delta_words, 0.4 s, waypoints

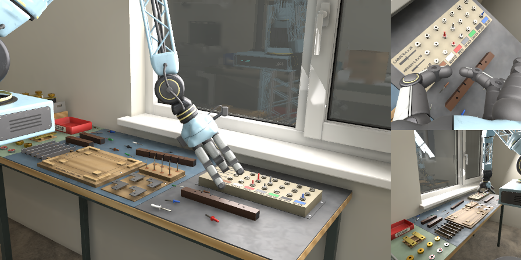R 95 422 1087, 58 81 -5, 7 -11 -99, 14, tips 0 -20 158, 30 124 157, 0 18 160, -30 116 164. Camera 509, 1 27 96, 100 -2 0

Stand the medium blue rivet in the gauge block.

R left 125 down 26 near 53 tipnear 2 ccw 11 tipleft 27 open 1t500500500i500500500m500501500r500508494
